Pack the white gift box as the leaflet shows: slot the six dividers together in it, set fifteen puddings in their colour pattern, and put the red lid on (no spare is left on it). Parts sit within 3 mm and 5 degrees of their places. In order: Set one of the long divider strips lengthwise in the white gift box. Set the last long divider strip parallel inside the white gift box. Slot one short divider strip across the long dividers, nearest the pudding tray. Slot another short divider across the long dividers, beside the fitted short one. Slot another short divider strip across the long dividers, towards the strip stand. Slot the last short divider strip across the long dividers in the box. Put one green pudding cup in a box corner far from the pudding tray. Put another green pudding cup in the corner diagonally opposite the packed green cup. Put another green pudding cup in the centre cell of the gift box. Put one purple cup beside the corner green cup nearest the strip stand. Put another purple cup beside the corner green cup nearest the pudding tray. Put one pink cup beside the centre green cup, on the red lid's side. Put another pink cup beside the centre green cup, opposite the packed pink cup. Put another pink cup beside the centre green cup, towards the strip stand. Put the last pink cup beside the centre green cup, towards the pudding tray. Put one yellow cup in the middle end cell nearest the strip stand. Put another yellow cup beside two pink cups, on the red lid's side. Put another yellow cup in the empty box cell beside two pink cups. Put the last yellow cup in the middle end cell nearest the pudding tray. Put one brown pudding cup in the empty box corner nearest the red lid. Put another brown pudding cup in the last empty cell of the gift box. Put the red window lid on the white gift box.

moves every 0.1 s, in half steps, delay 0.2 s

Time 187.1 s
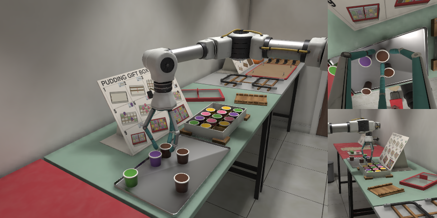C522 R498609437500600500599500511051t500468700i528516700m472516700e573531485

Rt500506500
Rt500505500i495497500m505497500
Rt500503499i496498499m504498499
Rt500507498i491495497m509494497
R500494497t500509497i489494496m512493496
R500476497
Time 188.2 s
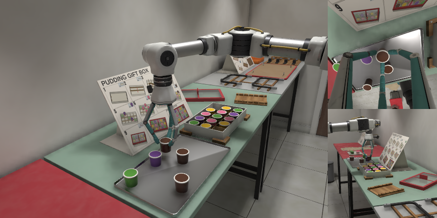C522 R498600438500600500599500511040t500475699i523513699m477514700e574526486

R572472603505480497500
R581488615505478497500
R584494621505478497500
R585496619507478498500e597496574
R584498621507478498500e601496570
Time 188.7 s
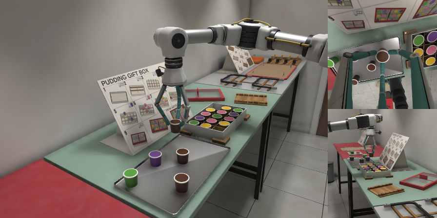C522 R511593457500600503597499523040t500475699i523513699m477514700e588522499

R585498619507478498500
R585500619507476498500
R587500621507476498500
R587498621507476498500
R587498621507478498500
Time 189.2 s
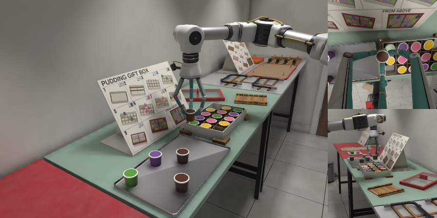C522 R527593481500600507593497537039t500475699i523513699m477514700e609522512

R585498619507478498500
R584498621507478498500e609504529
R585498619507478498500
R585498622507478498500
R587498621507478498500
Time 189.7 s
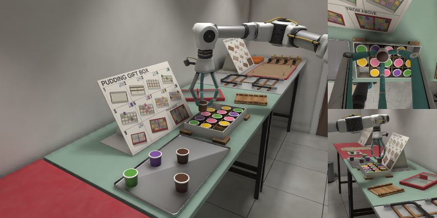C522 R542593503500599511587495550039t500475699i523513699m477514700e626524518

R582500617507478501500
R571514599507482501500
R558530578506486500500
R537546547
R520554522503494500500
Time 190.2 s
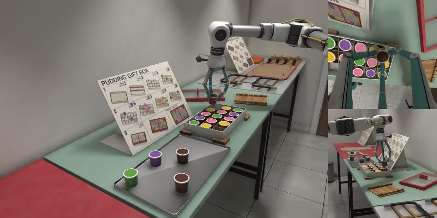C522 R557594526498599514579493561039t500475699i523513699m477514700e647526521

R508552506
R503544500
R501528496
hold
hold
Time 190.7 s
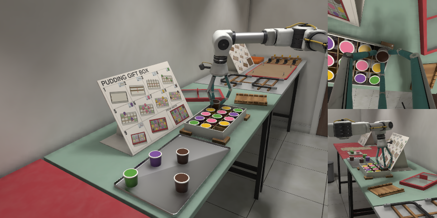C522 R561605531497599516577492564039t500475699i523513699m477514700e652530522

Rt500507498m511492496
hold
hold
R501504498
R501512498t500506499i492496498m508495498
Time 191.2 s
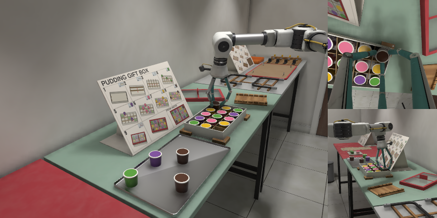C522 R561605530497599516577492564040t500474699i523513699m477513699e652530522

Rt500502499i497499499m503498499
Rt500499500i501500500m499500500
R500500497499500502500t500499500i501501500m499501500
Rt500498500i502501500m499501500
Rm499501500
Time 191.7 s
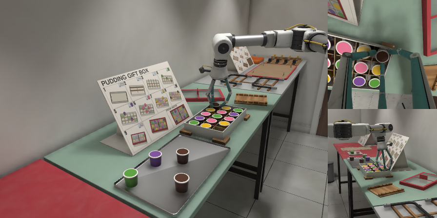C522 R561607530497599516577492564042t500473699i524513699m476514699e652531522

hold
Rm498500500
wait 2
Rm498500500
hold
R501486496e500494500
R501474496t500498500i502501500m497501500e496488499
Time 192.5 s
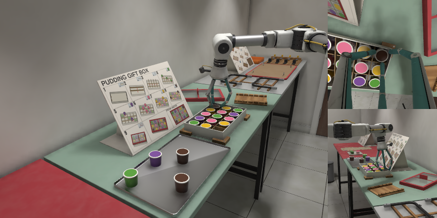C522 R561607530497599515577493564045t500471699i525514699m475514699e652531522

R493458481500502500500m497502500
R482448459498506499500t500498500i502501500m498502500
R465456423498510499500t500498500i501501500m500501500
R450472395496514499500i501501500
R441486371494516498500
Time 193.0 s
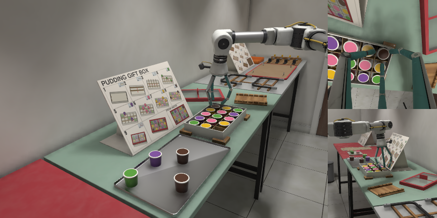C522 R559602527497599515578493562051t500469699i527515699m471516699e651529522

R436492362493518499500e406488491
R434496358493518499500
R436498356494518500500
R434498355494518500500
R434498355494518500500
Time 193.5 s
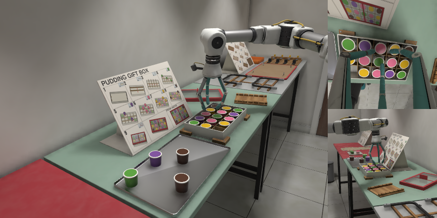C522 R546599500499599511585495553052t500468699i528516699m472516699e631526520

R434498355493518499500
R436498356492518501500e395496461
R436498356492518501500
R436498356493518502500
R436498356493518502500
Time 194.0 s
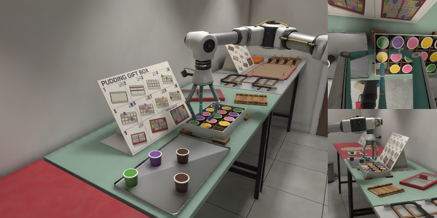C522 R535600475501600507590496543052t500468699i528516699m472516699e613525515

R434498355493518502500
R434498355493518502500
R436498356493518502500
R439500367495516503500
R447502379496516502500e422504428
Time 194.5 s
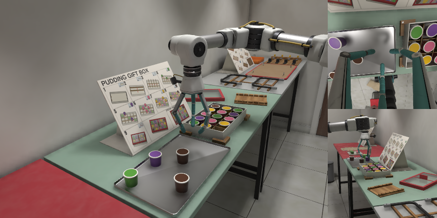C522 R521600445501600502595499531052t500468699i528516699m472516699e588525500

R460510408496512502500e443506444
R474520438
R486520467
hold
hold
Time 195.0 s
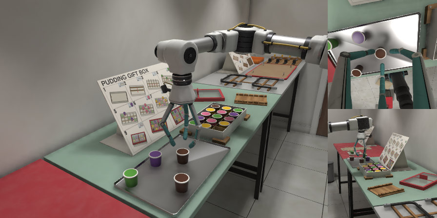C522 R513602428500600500597500524052t500468699i528516699m472516699e577526489

R501502496
hold
hold
R501510498
R501522498
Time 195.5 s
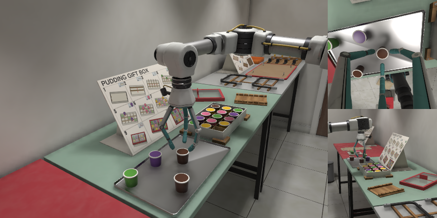C522 R512603427500600500597500524052t500468699i528516699m472516699e576527489

R501532498
R500534497
R501524496
hold
hold
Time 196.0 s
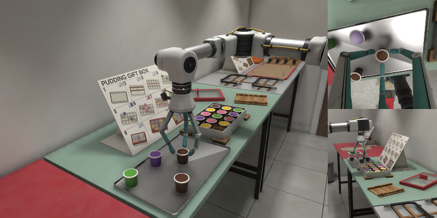C522 R512608427500600500597500524052t500468699i528516699m472516699e576529489

Rt500502500i498499500m502499500
Rt500507500i496498500m507496500
Rt500509500m504498500
R501498498t500504500i496498500m504498500
Rt500499500i501500500m499500500
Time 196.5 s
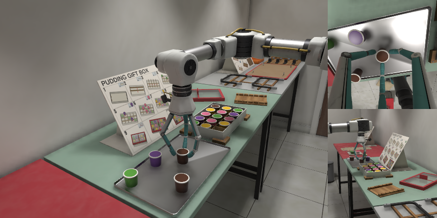C522 R513609427500600500597500524043t500473699i525515699m476514699e576530489

Rt500503499i495496499m505496499
Rt500508498i490494497m511493497
Ri489494497
R500494497t500508498
R500474497
R501450498
R507416504500502500500
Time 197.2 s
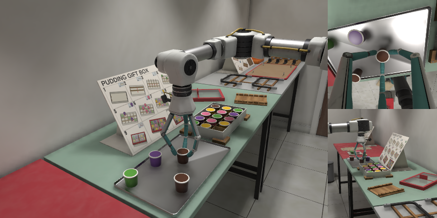C522 R513609427500600500597500524040t500474699i523514699m477513699e576530489

R518398516498508499500
R543412545497520497500
R571444574494532495500
R592474596492540494500
R603490608491544492500
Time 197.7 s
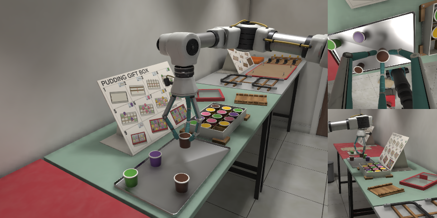C522 R518593432501600498599500516040t500474699i523514699m477513699e582523494

R606496610489546491500e631512593
R608500610488546492500
R608500610490546494500
R607502606490544494500
R593514594491540495500i491493497m510495497
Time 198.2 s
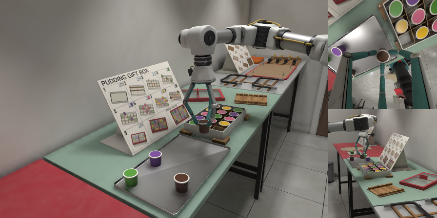C522 R538593454503599490599496486040t500474699i523514699m477513699e608525512

R576530575493532496500
R548546546494520498500
R525554524
R509554508500504497500
R502546501e506516502
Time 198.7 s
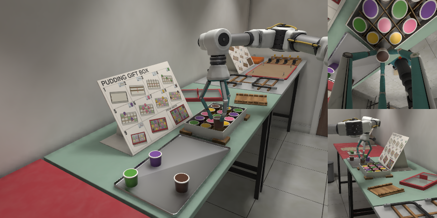C522 R551598467502599485594493467040t500474699i524513699m478513699e627529519

R501530498
hold
R500504497
Ri490495498m509494498
hold
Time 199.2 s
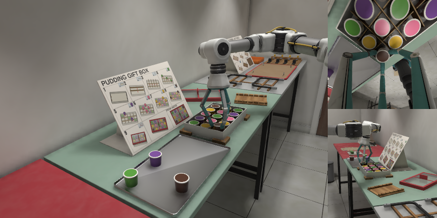C522 R552605468503599485594492466040t500474699i524513699m478513699e628532520

hold
R500504497
R500512497t500505499i493496498m507495498
Rt500502499i498498499m502498499
Rt500499500i501500500m500501500
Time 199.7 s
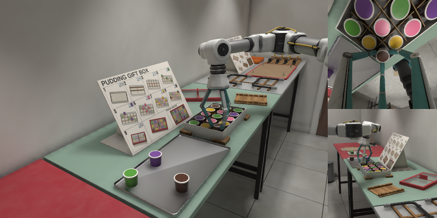C522 R552606468503599485594492466040t500474699i524514699m478513699e628533520

R501502496t500499500i501501500m499501500
Rt500498500i501501500m499501500
Rt500499500
R500498497m498501500
Rt500499500
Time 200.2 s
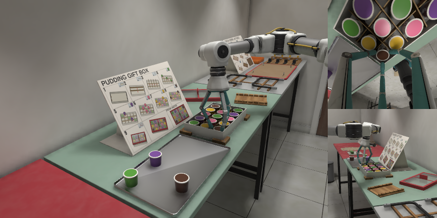C522 R552607468503599485594492466044t500472699i525515699m476514699e628533520

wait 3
R500486497502500501500
R501474496504500501500
R502456494513500503500
R502446491520500504500t500499501
R502444491525500505500
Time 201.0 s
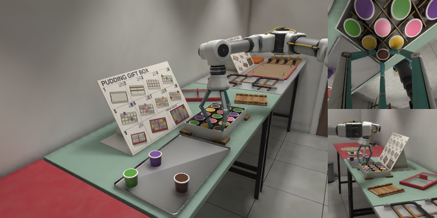C522 R552605468502599487594493466046t500471699i526515699m475515699e628532520

R501450493523500504500
R500466494516500503500
hold
hold
hold
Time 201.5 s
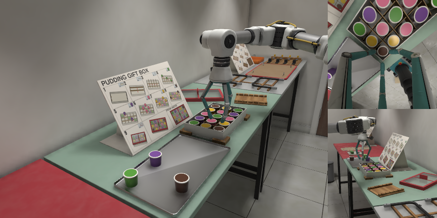C522 R551597468500600499594500465047t500470700i526515699m475515699e625526518

hold
hold
B506494500
B515482500
B525469501
R505502510 B531460501
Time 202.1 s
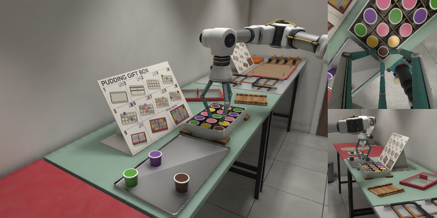C522 R550596470500600500594500465047t500470700i526515699m474515699e624526522

B535456500
B534458500
B530465501
B522476501
B511488500
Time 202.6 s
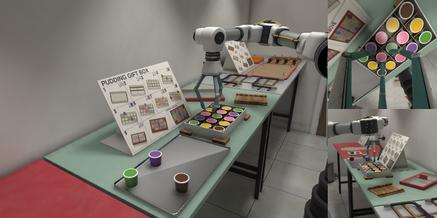C522 R548597500499600499594500465047t500470700i526515699m475515699e621526549

hold
R499494486503500500500
hold
hold
hold
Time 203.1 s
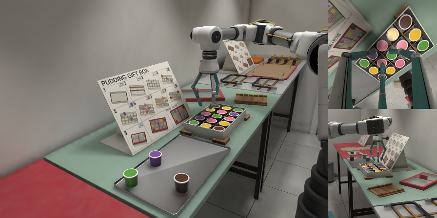C522 R546596501500600500594500466047t500470700i526515699m474515699e618525552

R505498504
hold
hold
hold
R502498520500498500500t500502500m501499500
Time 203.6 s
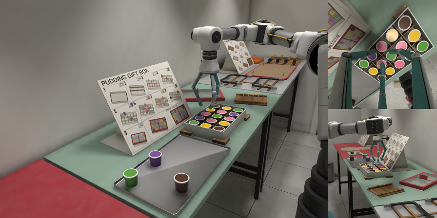C522 R547596503500600500594500465047t500470700i526515699m474515699e619526553

R501500545500496500500t500506500i496497500m504497500
R502500584500494500500
R503500610500490500500t500505500m504497500
R505502633500488500500t500504500i496498500m504498500
R504502643500488500500t500504499i495498499m505497499
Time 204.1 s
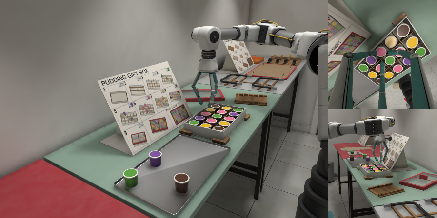C522 R546597513500600500595500468037t500476700i522512699m478512699e625527555

R505502649503488500500t500501500i499500500m501499500
R504502650503488500500i499500500m500500501e547504506
R505502651503486500500i500500501m499501501
R505502651502486501500
R505500651502488501500
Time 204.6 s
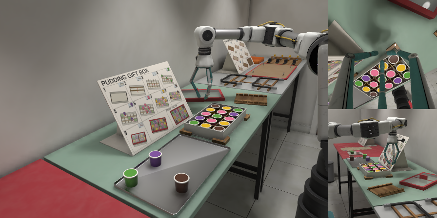C522 R547597542500600499597500476031t500478700i519511699m481511700e635529556

R506502650502488501500
R505500649503488500500
R505502649503486500500
R504500650503486500500
R505502649503488500500
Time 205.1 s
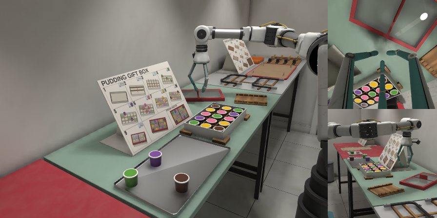C522 R548598568500600499599500484031t500478700i518511700m481511700e637530556

R505502636503488500500
R504506616503490500500
R504514582
R503522549
R502518523503498503500
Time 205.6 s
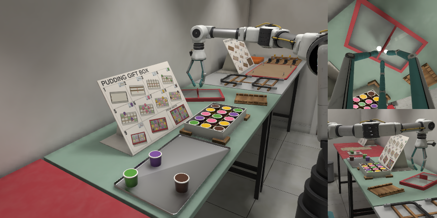C522 R548600597501600499600499492031t500478700i518511700m481511700e627531555

R502510510
R502502501502498501500
hold
hold
hold
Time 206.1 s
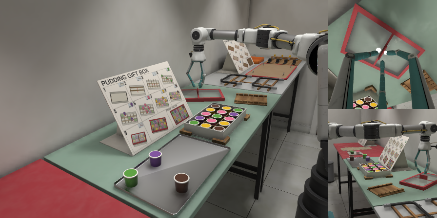C522 R549602600500600500600500494031t500478700i518511700m481511700e627532555

hold
hold
R501496498
R504496498
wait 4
R500508497t500505500i495497500m505497500
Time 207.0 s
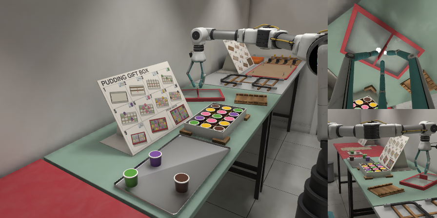C522 R549602601500600500600500494031t500478700i518511700m481511700e627532555

R503518497e493504499
R503528497t500501500i499499500m501499500
R504530498t500506498i493495497m508495497
R504530498t500502500i499499500m501499500
R504528498
R503518497
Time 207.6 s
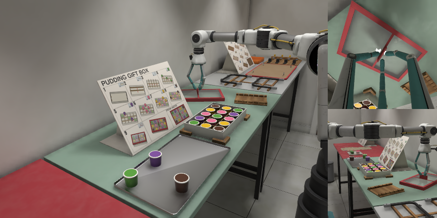C522 R549608601500600500600500494013t500486699i511506698m489506698e627533555

hold
hold
Rt500503500i497499500m503498500
Rt500505500i495498500m505497500
Rt500505500i495497500m505497500
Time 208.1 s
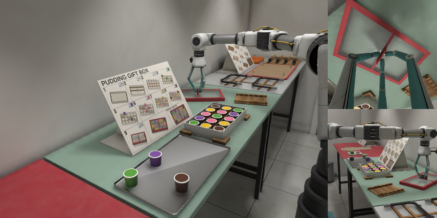C522 R549610601500600500600500494018t500485700i513507700m487508700e627534555

Rt500505500i496497500m505497500
Rt500501500i495497500m505497500
Ri495497500m501499500
Ri495496499m500500499
Rt500511496i492494496m510494495
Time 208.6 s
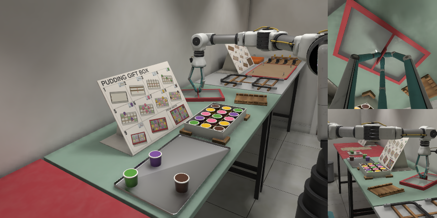C522 R549610601500600500600500494005t500489700i506504700m493504700e627534555

Rt500518493i483489490m520488490
Rt500523491i476485486m527484487
R500494497i476484486m525484487
R500474497
R501450496i477485487m524485487
R504416493
R508394481500498500500
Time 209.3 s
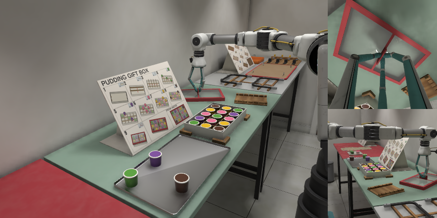C522 R549610601500600500600500494000t500491699i504503699m496503699e627534555

R524402450500492500500
R543428416501486498500i476485487
R559460387501480498500
R566480373500478500500
R570490365498476499500
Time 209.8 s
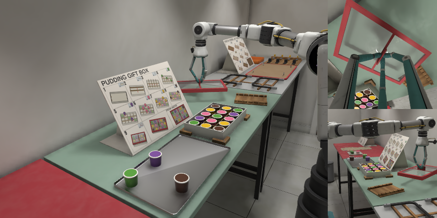C522 R553593593500600501600500498000t500491699i504504699m496504699e637528556

R571494364498476499500
R571496361498476499500
R570498362497476500500
R571500361496476499500e574506490
R570500362496476499500
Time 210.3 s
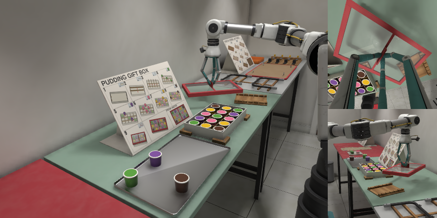C522 R565592571500600502599500512000t500491699i504504699m496504699e653529556

R568498361498476499500
R565498361498474499500
R555498358498472499500
R544498356497466497500
R518498355497462497500
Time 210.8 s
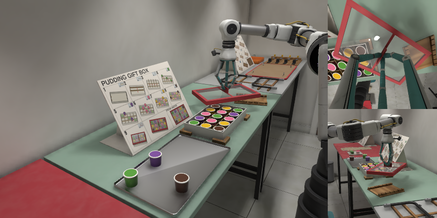C522 R578592545499600501596500528000t500491699i504504699m496504699e666530554

R491496359497456497500e438484511
R457496374497452497500
R430496391498450496500
R405496408497448495500
R390496419498450496500
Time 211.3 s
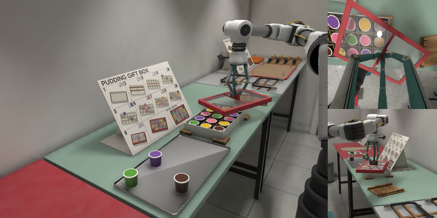C522 R579592516500600501584499555000t500491699i504504699m496504699e654527556

R391496431498454496500
R404500440498460499500
R431510457498470499500
R457520471e454504492
R479518485499490502500
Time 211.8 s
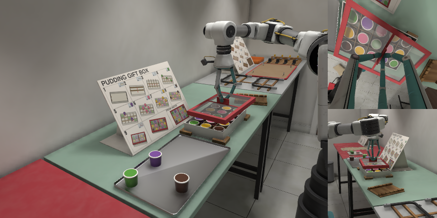C522 R560592502504600500563497578000t500491699i504504699m496504699e626525554

hold
hold
R500500497
hold
hold
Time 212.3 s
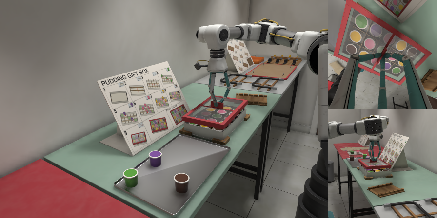C522 R556595500504600500558498582000t500491699i504504699m496504699e623525554

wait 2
R501504498500502500500
R502512501
R502516501498502499500
R503516500
R504510498
R507506498
